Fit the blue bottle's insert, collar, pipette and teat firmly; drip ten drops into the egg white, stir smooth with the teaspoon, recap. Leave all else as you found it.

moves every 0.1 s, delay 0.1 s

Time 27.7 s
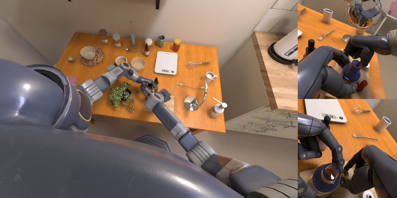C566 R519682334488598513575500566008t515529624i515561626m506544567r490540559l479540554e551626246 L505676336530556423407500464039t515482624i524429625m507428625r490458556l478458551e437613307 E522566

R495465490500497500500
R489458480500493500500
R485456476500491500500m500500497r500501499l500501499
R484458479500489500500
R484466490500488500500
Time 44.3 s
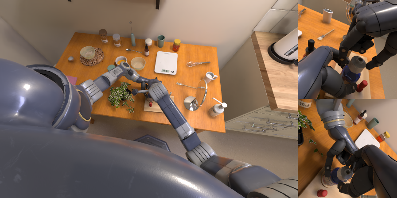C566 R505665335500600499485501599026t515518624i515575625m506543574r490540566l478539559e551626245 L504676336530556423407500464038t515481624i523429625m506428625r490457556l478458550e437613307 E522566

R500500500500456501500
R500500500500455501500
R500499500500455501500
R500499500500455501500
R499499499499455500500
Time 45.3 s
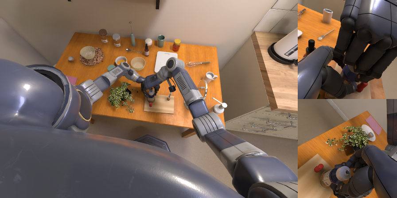C566 R504665336500600500401500484026t515518624i515575625m506543574r490540566l478539559e556613272 L505676336530556423407500464038t515481624i524429625m506428625r490457556l478458550e437613306 E522566

R500499498500499500500
hold
hold
Rt500504500i500496500
Rt500505500i500495500
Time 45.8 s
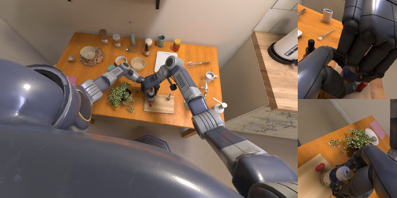C566 R504664336500600500402500479026t515518624i515575625m506543574r490540566l478539559e555612274 L504676336530556423407500464038t515481624i523429625m506428625r490457556l478458550e437613307 E522566

Ri500495500
Rt500504500i500495500
Rt500503500i500495500
Rt500503500i500495500
Rt500499500i500495500
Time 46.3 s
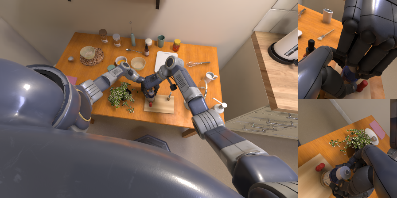C566 R504664336500600500402500480017t515524624i516568626m506543574r490540566l478539559e555612274 L504676336530556423407500464038t515481624i523429625m506428625r490457556l478458550e437613307 E522566

Rt500503499i500497499
Rt500508499i500492498m500500498r500500498l501500499
Rt501514497i501488496m500500497r500500497l501500497
R501499499500502500500t501514497i502487496m500500497
R501499499500511500500t501515496i502486496m500500497r500500497l501500497
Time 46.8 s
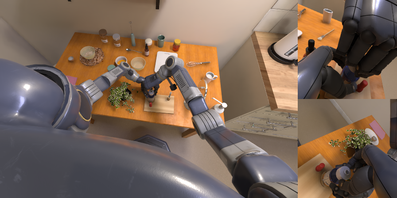C566 R504665336500600500402500480015t515525624i515566625m506544572r490540565l479539558e555612273 L504676336530556423407500464038t515481624i523429625m506428625r490457556l478458550e437613307 E522566

R501500499500521500500i502486496m500500497r500500497l501500498
R502500498500532500500t502515496m500500497l500500498
R502500498500541500500i502485496m500500497r500500497l500500498
R502500498500544500500t503516497m500500497l500500498
R501500498500545500500m500500497r500501497l500501498
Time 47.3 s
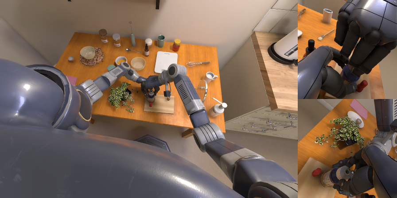C566 R505665336500600499404500527014t514526624i515566625m506544568r490540561l479539554e557620261 L504676336530556423407500464038t515481624i523429625m506428625r490457556l478458550e437613307 E522566

R501500498501545500500t503515496m500500497l500501498
R501500498501545500500
R500500498500544499500m500501498r500501498l500501499
R500500498500544499500
R500500498500545500500
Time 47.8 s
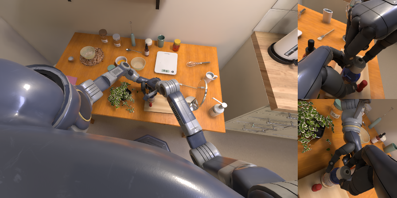C566 R505665336500600499457500590014t514526624i515566625m506544564r490541557l478541552e554626245 L504676336530556423407500464038t515481624i523429625m506428625r490457556l478458550e437613307 E522566

R500500497500545500500r500502499l500501499
R499500498500545499500
R499500498500544499500
R499500498500536499500
R499499498500527499500
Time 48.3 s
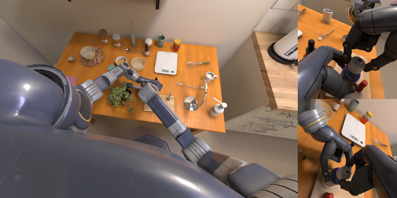C566 R505665335499600500540500592015t514526624i515566625m506545563r490543556l478542551e546624250 L504676336530556423407500464038t515481624i523429625m506428625r490457556l478458550e437613307 E522566

R500499498499515499500
hold
hold
R500500498500500500500t502511498i502488497
Rt501504499i501496499
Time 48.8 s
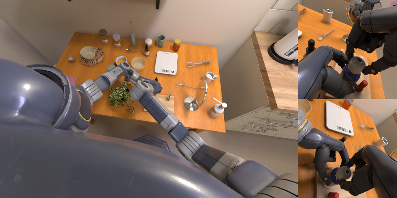C566 R505665335500600500562500578015t514526624i515566625m506545563r490543556l478542551e541622254 L505676336530556423407500464038t515481624i524429625m506428625r490457556l478458550e437613307 E522566

Rt500499500i500501500
R500499499t500498500i500502500
Rt500497500i500503500
Rt500496500i500503500
Rt501494500i500507500m500499505r500498504l501498503
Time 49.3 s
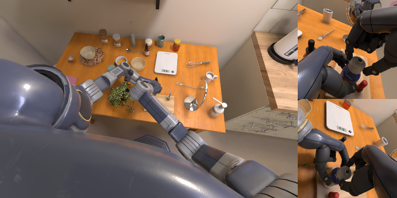C566 R505665335500600500562500578018t514524624i515569626m506545563r490543556l478542551e541622255 L505676336530556423407500464038t515481624i524429625m506428625r490457556l478458550e437613307 E522566

Rt501496500i500505500m500498507l500499503
Rm500498507r500498507l501498506
Rm500500506r500500504l500499504
R500500499500498500500m500501504r500500503
R500500499500490500500m500501503r500500502l500500502
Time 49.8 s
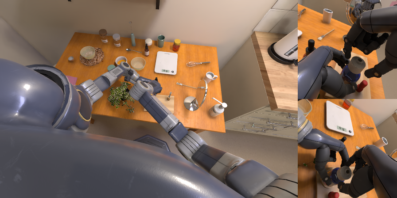C566 R505665335500600500562500579025t515519624i515575626m506543572r490541563l478540557e541622254 L505676336530556423407500464038t515481624i523429625m506428625r490457556l478458550e437613307 E522566

R501500499500479500500
R501499500500467500500r500500502l500500502
R501499500500459500500
R501499499501456501500r500500502
R501499499501456501500r500499501l501499501
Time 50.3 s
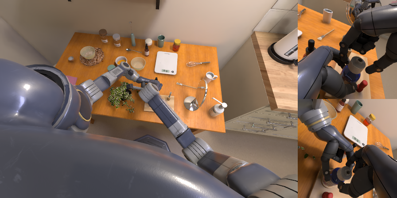C566 R505665335500600499519501598026t515518624i515575626m506543574r490541565l478540559e548625248 L505676336530556423407500464038t515481624i523429625m506428625r490457556l478458550e437613307 E522566

R500499500500456500500
R500499501500455500500
R500500501500455501500
R500499500500455501500
R500499499500455500500
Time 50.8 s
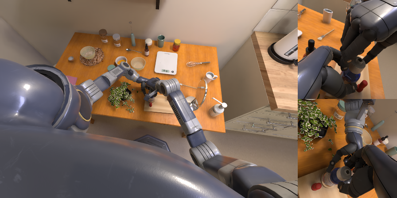C566 R505665336500600499438501579026t515518624i515575626m506543574r490540566l479539560e555626248 L505676336530556423407500464038t515481624i523429625m506428625r490457556l478458550e437613307 E522566

R500499499500455500500
R499499499500455501500
R499499499499456501500
R500499499499464500500
R500499498500473500500
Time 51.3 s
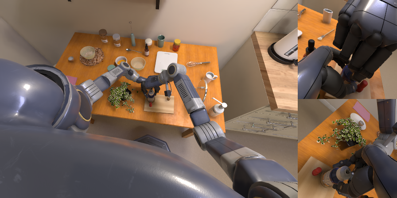C566 R504665336500600500400500499026t515518624i515575626m506543574r490540566l479539560e556614270 L504676336530556423407500464038t515481624i523429625m506428625r490457556l478458550e437613307 E522566

R500499497500485500500
hold
hold
hold
Rt500503501i500495500
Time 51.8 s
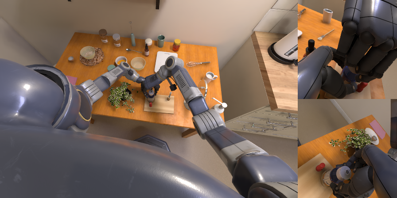C566 R504665336500600500402500480026t515518624i515575626m506543574r490540566l479539560e556612274 L504676336530556423407500464038t515481624i523429625m506428625r490457556l478458550e437613307 E522566

Rt500504501i500494500
Rt500505500i500494500
Rt500505500i500494500
Rt500506500i500494500
Ri500494500
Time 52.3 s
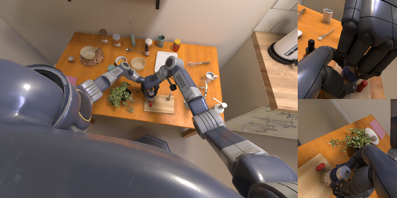C566 R504665336501600500402500480018t515523625i515569626m506543574r490540566l479539560e556612274 L504676336530556423407500464038t515481624i523429625m506428625r490457556l478458550e437613307 E522566

Rt500503499i500495499
Rt501509497i502490497m500500498r500501498l500501498
Rt501515496i502485495m500500497r500500497l501500497
Rt501516496i502484495m500500497l501500497
R501499499500501500500t501517496i502484495m500500497r500500497l501500497
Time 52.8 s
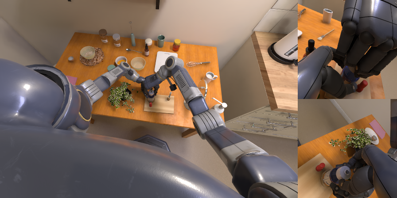C566 R504665336501600500402500480015t515525624i515566625m506544572r491540564l479539558e556612274 L505676336530556423407500464038t515481624i523429625m506428625r490457556l478458550e437613307 E522566

R501499499500510500500m500500497r499500497 Lt501470492m500514496
R501499499500521500500m500500497l500500498
R501499498501532500500m500500497r500500497l500500498
R502500498501541500500
R502500498500544501500t504516496m500500497r500501497l500501498
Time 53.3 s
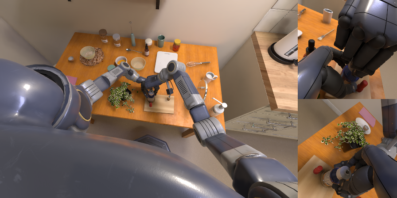C566 R504665336501600500401501510014t513526624i515566625m507544568r490540560l479539554e557618265 L505676336530556423407500464038t515481624i524429625m506428625r490457556l478458550e437613306 E522566

R502499499500545500500
R501499499500545500500m500500497l500501498
R500500498501545500500
R500500498501545499500t502516496m500501498r500501499l500501499
R500500497500544500500
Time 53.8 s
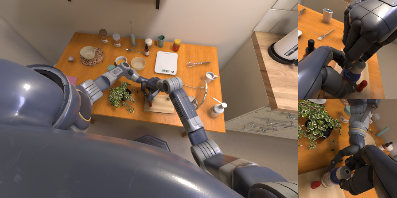C566 R505665336499600499443500582014t515525624i515566625m507544564r490541557l479540552e555626247 L504676336530556423407500464038t514481624i524429625m506428625r490457556l478458550e437613307 E522566

R500500498500544500500
R500500498500545499500t503516496r499501499l500501499
R500500498500545499500
R499499498500544499500
R499499498500537499500
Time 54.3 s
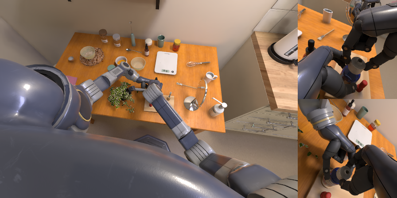C566 R505665335499600500524500597015t514526624i515566625m507545563r490542556l478542551e548625248 L504676336530556423407500464038t514481624i524429625m506428625r490457556l478458550e437613307 E522566

R499499498500527499500
R500499498500514499500
Lt503470491
R500499498499501500500
hold
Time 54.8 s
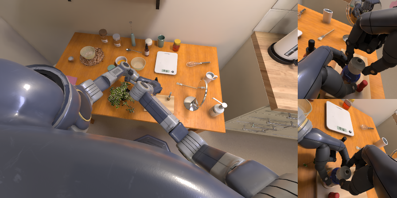C566 R505665335500600501562499579015t514526624i515566625m507545563r490542556l478542550e542622254 L505676336530556423407500464038t514481624i524429625m507428625r490457556l478458550e437613307 E522566

hold
Rt503512497i502488497r500501500 Lt504466489i498516496m499517494
R500499499t501504499i501496499 Lt504463487i498518495m499518493
Rt500499500i500501500r500499500 Lt505462487
Rt500498500i500502500r500499500
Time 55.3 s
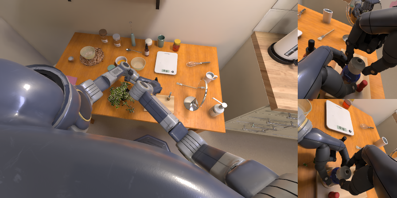C566 R505665335500600500562500578015t514526624i515567626m507545563r490543556l478542550e541622255 L505676336530556423407500464037t514481624i524429625m506428625r490457556l478458550e437613307 E522566

Rt500496500i500502500
Rt500496500i500503500
Rt501494500i500507500m500499505r500500503l501498502
Rt501496500m500498507r500499503l501498505
Ri500504500m500499509r500499507l500499504
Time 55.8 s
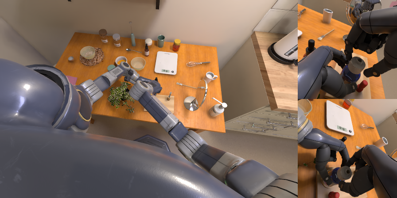C566 R505665335500600500562500578024t514519624i515574626m507544565r490542557l478541552e541622255 L505676336530556423407500464037t515481624i524429625m506428625r490457556l478458550e437613307 E522566

Rl500499506
R501500499501498500500m500501504
R501500499500489500500r500500502l501499504
R501500499500478500500r500500502
R501499499500467500500m500500501r500500502
